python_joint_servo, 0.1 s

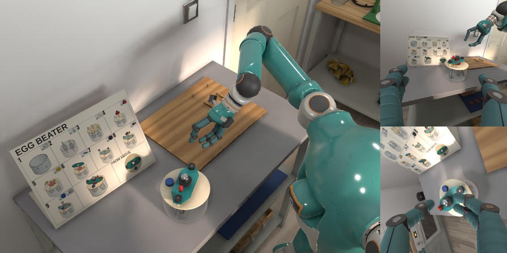R joints 97 95 -51 141 -97 75 59, 434 -214 246, 63 14 -76, -72 -26 -64, 34, tips 0 -26 145, 12 25 147, -12 26 147. L joints 24 41 18 117 -69 66 -135, 453 196 199, 36 -93 -7, -93 -37 0, 126, tips 0 75 145, 12 -74 147, -12 -74 147. Torso joints 449. Base. Camera 574 609 1170, -9 -69 -72, -99 14 0
right.servo_j([1.695, 1.651, -0.891, 2.468, -1.697, 1.309, 1.022])
right.gripper.move(0.034)
right.move_thumb(0.000, -0.026, 0.145)
right.move_index(0.012, 0.025, 0.147)
right.move_middle(-0.012, 0.026, 0.147)
left.servo_j([0.424, 0.714, 0.308, 2.039, -1.209, 1.155, -2.358])
left.gripper.move(0.126)
left.move_thumb(0.000, 0.075, 0.145)
left.move_index(0.012, -0.074, 0.147)
left.move_middle(-0.012, -0.074, 0.147)
torso.move(0.449)
base.move(0.000, 0.000, 0.000)

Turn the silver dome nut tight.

finish()
